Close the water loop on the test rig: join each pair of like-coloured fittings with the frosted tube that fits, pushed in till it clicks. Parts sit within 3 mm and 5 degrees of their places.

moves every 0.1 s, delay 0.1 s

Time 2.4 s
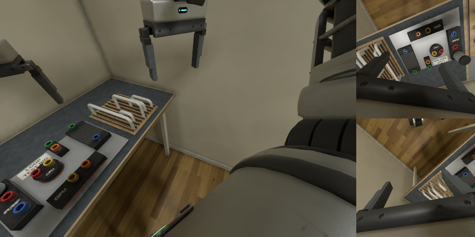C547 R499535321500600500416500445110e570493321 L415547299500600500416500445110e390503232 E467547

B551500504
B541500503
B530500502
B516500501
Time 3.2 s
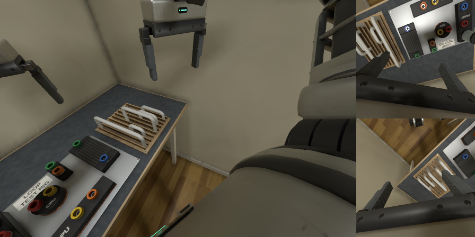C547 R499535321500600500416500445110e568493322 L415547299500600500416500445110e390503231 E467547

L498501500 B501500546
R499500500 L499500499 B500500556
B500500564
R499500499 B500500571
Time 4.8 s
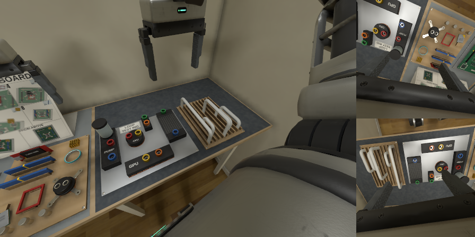C547 R499535321500600500416500445110e569493322 L414547299500600501416500445110e390503231 E467547

hold
hold
hold
R499500500
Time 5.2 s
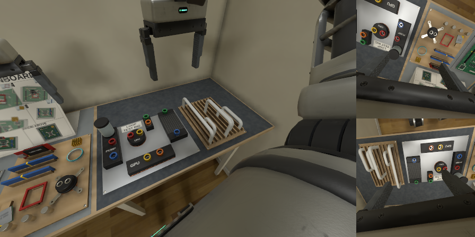C547 R499535321500600500416500445110e570493322 L415547299500600500416500445110e390503232 E467547

hold
hold
R504505502500500500460 L498500495
R509511504500501500460 L496500489
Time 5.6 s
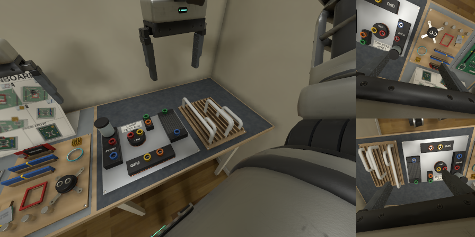C547 R499535322500600500416500445102e570493322 L414547298500600500416500445110e390503231 E467547

R517520508500502500460 L492500480
R525528513500503500460 L488500471
R531536516500503500500 L484500461
R534539517500503500500 L482500456
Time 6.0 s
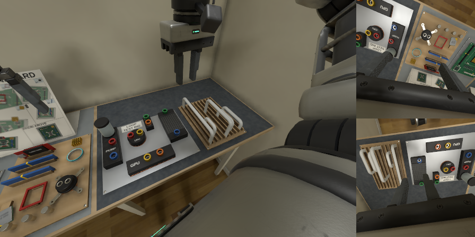C547 R509547327500600500414500449032e580503322 L409547287500600501416500445110e385505220 E467547

R535541517500503500500e533530490 L483500459
R535541517500504500500 L486500466
R535541518500504499500 L491500476
R536541518500504499500 L494500485
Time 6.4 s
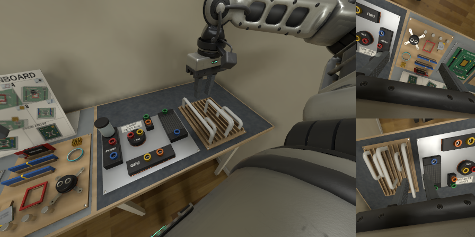C547 R522562333499600500412499453032e591513318 L404547273500600501416501445110e382507207 E467547

R534542517500503500500 L497500493
R531544516500503500500
R523544512
R514541507501502500500
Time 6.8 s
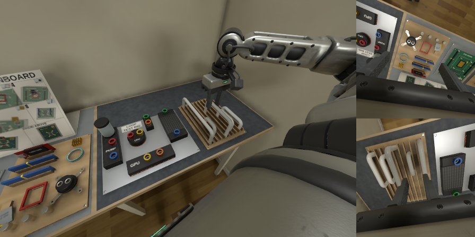C547 R537583341500600499410499457032e602527310 L403547270500600501416500445110e381509203 E467547

R507531503
R503519502
R500509501
hold
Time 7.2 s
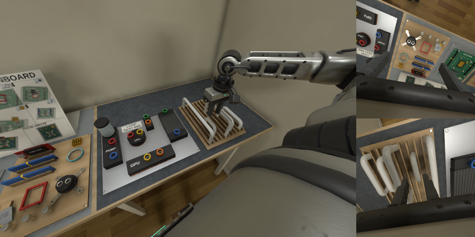C547 R539593342500600500409500458032e603529309 L403547270500600500416500445110e381509203 E467547

hold
R500499500
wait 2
R500504500
R500509500
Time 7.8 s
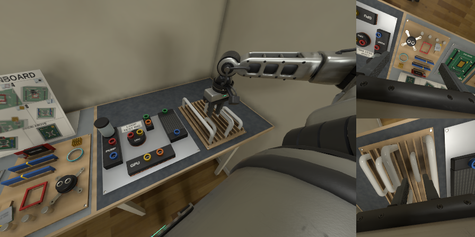C547 R539593342500600500409500458032e603529310 L403547270500600500416500445110e381509203 E467547

R500517499
R500524499
R500527500500499499500
R500525500
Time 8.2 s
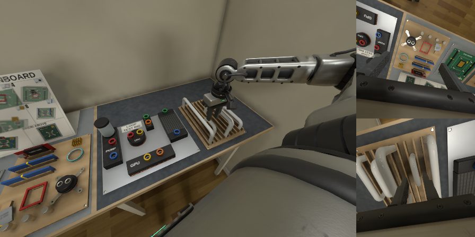C547 R539599342500600500409500458032e602529310 L403547270500600500416500445110e381509203 E467547

R500519500500500500500
R500511500
R500505500
hold
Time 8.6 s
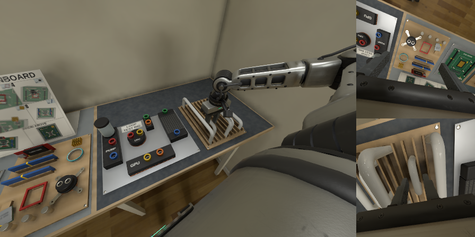C547 R539608342500600500409500458032e600529313 L403547270500600500416500445110e381509203 E467547

hold
R500500500500500500468
hold
hold
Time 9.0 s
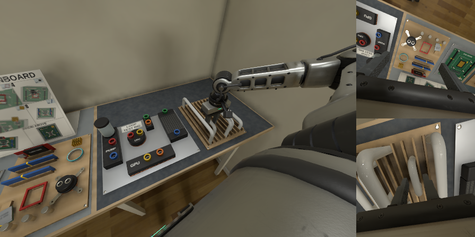C547 R539608342500600500409500458027e600529313 L403547270500600500416500445110e381509203 E467547

hold
R500499500
R500494500
R500487500
R500475500
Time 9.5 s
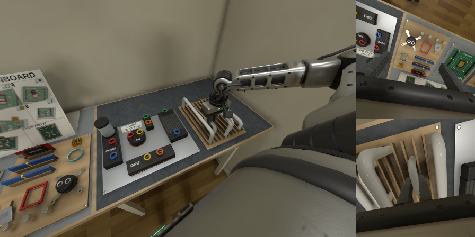C547 R539606342500600500409500458015e601529312 L403547270500600500416500445110e381509203 E467547

R499464500
R495455499500502500500
R490453498500505500500
R477465495500510500500
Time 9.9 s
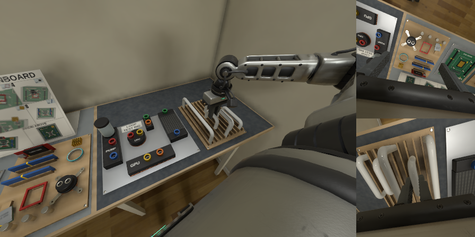C547 R538593341500600500409500459015e602528310 L403547270500600500416500445110e381509203 E467547

R465481493499516500500
R459494491499518500500
R459501491500519500500
R459504491500519500500
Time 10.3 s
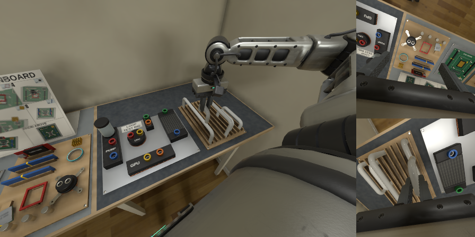C547 R525583339500600500403500478015e594523318 L403547270500600500416500445110e381509203 E467547

R459504492500519500500
R459504492500519501500
R459504491500519501500
R459504491500519500500
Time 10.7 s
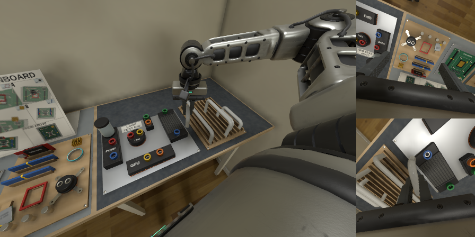C547 R508584335501600500400501505015e578518328 L403547270500600500416500445110e381509203 E467547

R459504491501519500500
R459504491501519500500
R460504492500519501500
R459504492500519501500e460497505
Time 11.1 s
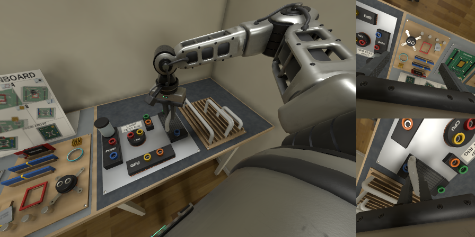C547 R488586331501600500407501536015e556517334 L403547270500600500416500445110e381509203 E467547

R459504491500519501500e458496502
R459504491500518500500
R460504491500518500500
R460503491500519500500
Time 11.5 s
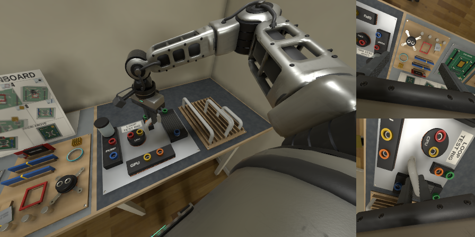C547 R472588327501600500418501557015e542516335 L403547270500600500416500445110e381509203 E467547

R459503492501519501500
R459504492501519501500
R460504491500518500500
R463503492500516500500
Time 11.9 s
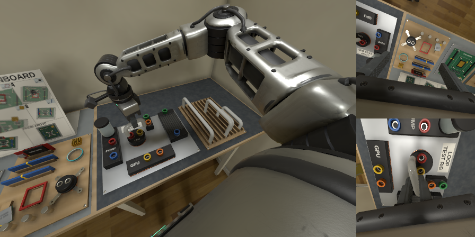C547 R453590323500600500440500580015e520518331 L403547270500600500416500445110e381509203 E467547

R468503493500514501500
R478502495500511501500
R487501497500506500500
R494500499500503500500
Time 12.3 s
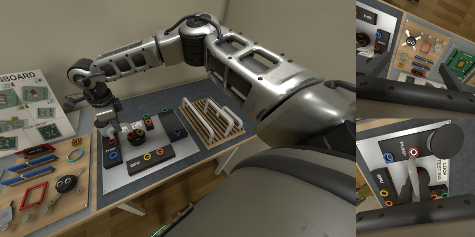C547 R442591320500600499455501589015e512520327 L403547270500600500416500445110e381509203 E467547

hold
hold
hold
R500504501
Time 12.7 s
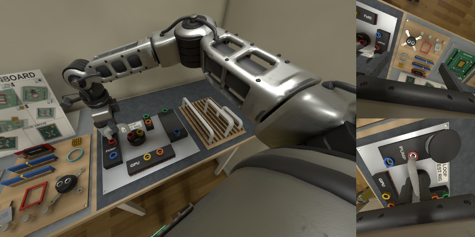C547 R440591320500600499458501591015e510520326 L403547270500600500416500445110e381509203 E467547

R499509500
R499514500
R499515500499500500500
R500515500
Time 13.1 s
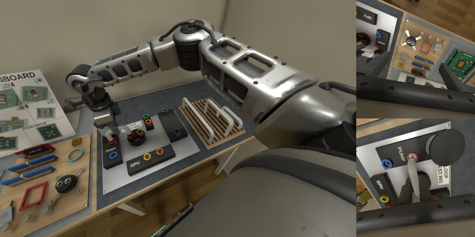C547 R440595320500600499458501591015e509522326 L403547270500600500416500445110e381509203 E467547

R500513500
R500512500
R500511500
R500512500
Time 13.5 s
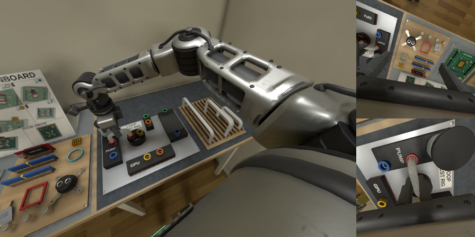C547 R439600321500600499458501591015e508525327 L403547270500600501416500445110e381509203 E467547

R500515500
R500516500
R500514500
R500511500e498501499
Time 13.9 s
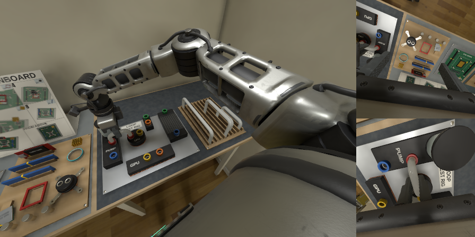C547 R439600321500600499458501591015e508526327 L403547270500600501416500445110e380509204 E467547

R500506500
R500502500
R500498500
R500497500
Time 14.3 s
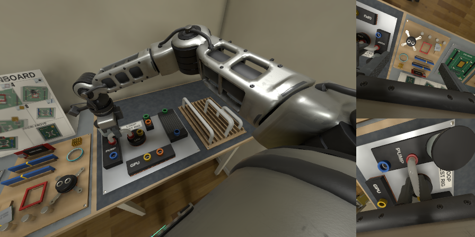C547 R440600320500600499458501591015e509524326 L403547270500600500416500445110e381509203 E467547

hold
hold
R500497500500499500517
hold
R501499500500500499500
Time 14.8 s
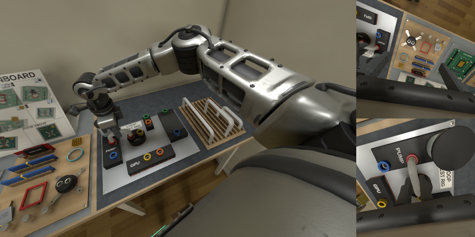C547 R440599320500600499457501590031e509524326 L403547270500600500416500445110e381509203 E467547

R500501500
R500498500
R500491500
R503480501500499500500
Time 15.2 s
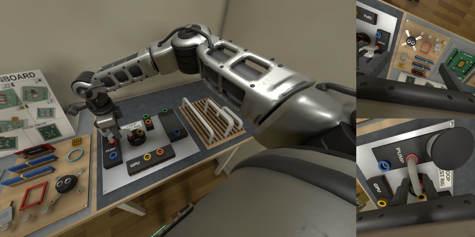C547 R440598320501600499457501590032e509523326 L403547270500600500416500445110e381509203 E467547

R508468502500497500500
R520469505500493500500
R538480510500487500500
R551493514500483500500
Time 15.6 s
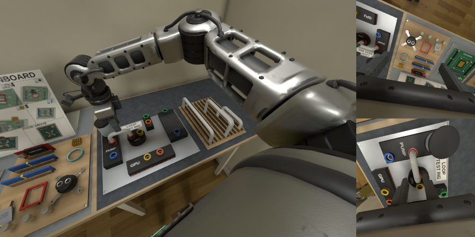C547 R446587322500600499451501587032e519516330 L403547270500600500416500445110e381509203 E467547

R555498516500481500500
R555501515500480499500
R555502515500480499500
R556502516499481499500e555500502
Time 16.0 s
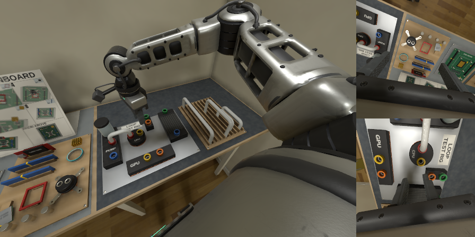C547 R469586328500600500428500570032e542516335 L403547270500600500416500445110e381509203 E467547

R556501516500481500500e555499497
R555501515500481500500
R555501515500481499500
R555501515500481499500
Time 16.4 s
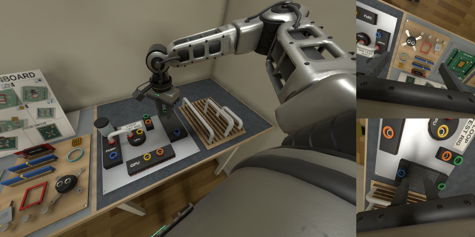C547 R493586335500600500412500547032e566517332 L403547270500600500416500445110e381509203 E467547

R555501515500480500500
R555501515500480500500
R555501515500481499500
R555501516500481499500
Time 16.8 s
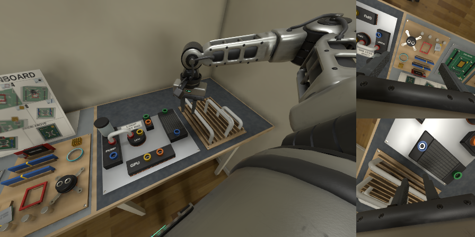C547 R513586341500600500403500523032e583521325 L403547270500600500416500445110e381509203 E467547

R555501516500480500500
R555501515500480500500
R555501515500481499500
R554501516500481499500
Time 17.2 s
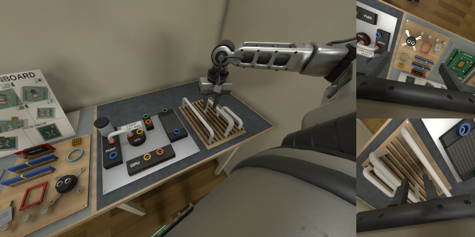C547 R537587347500600500400500495032e600527312 L403547270500600500416500445110e381509203 E467547

R554501516500480500500
R552503514500481500500
R546507512500483500500e511511480
R533510509500488499500 Le501496499
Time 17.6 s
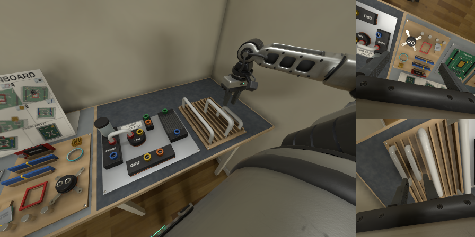C547 R562588354499600500406499465032e610533299 L403547270500600500416500445110e381509203 E467547

R516513505501494499500
R505511502
R500506500
R499501500500500500500
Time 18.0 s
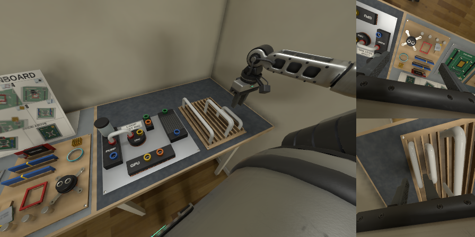C547 R569592356500600500409500457032e611534297 L403547270500600500416500445110e381508203 E467547

hold
hold
R499503500
R499508500
R499517499
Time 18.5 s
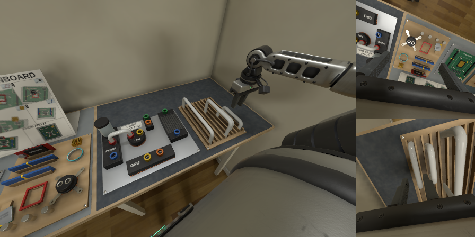C547 R569593356500600500409500457032e611534298 L403547270500600500416500445110e381508203 E467547

R499524498
R499527498
R499525499
R500519500
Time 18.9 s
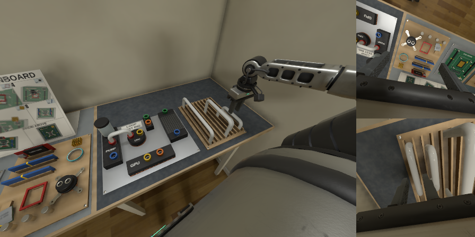C547 R568602356500600500410500457032e610533299 L403547270500600500416500445110e381508203 E467547

R500512500
R500505500
hold
hold
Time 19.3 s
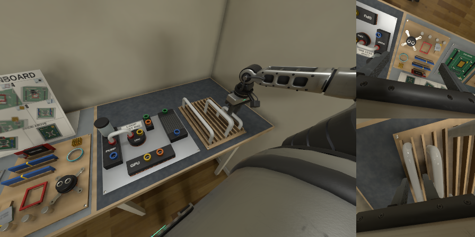C547 R568608356500600500410500457032e609533300 L403547270500600500416500445110e381508203 E467547

R500500500500500500468
hold
hold
hold
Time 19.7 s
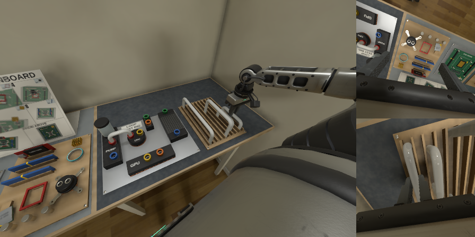C547 R568608356500600500409500457015e609533300 L403547270500600500416500445110e381508203 E467547

R500497500
R500491500
R500480500e502505494
R500467500
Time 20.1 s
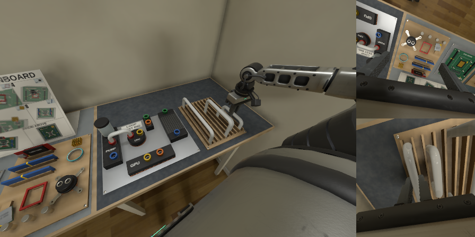C547 R568604356500600500409500457015e610534299 L403547270500600500416500445110e381508203 E467547

R500456500
R500449500
R493449498
R481455493
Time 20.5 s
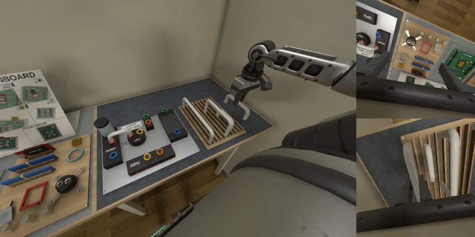C547 R567583355500600501409500458015e611534298 L403547270500600500416500445110e381508203 E467547

R467470487 L500500500
R456489482
R450502480
R448507479
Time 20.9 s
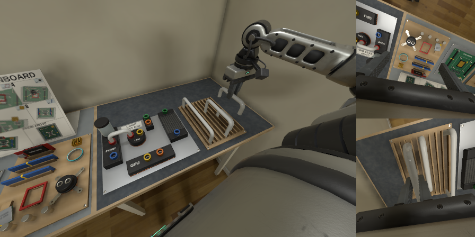C547 R553576350501600501409501457015e608531302 L403547270500600500416500445110e381508203 E467547

R448507479
R448507479e475485527
R449507480e471482528
R449507480
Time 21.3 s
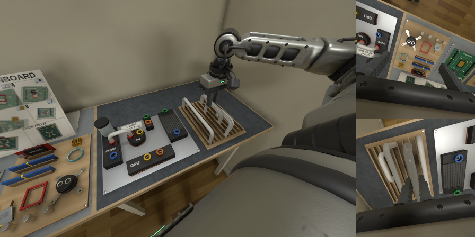C547 R531579341501600500410501457015e599526313 L403547270500600500416500445110e381508203 E467547

R449507480
R448507479
R448507479
R448507479
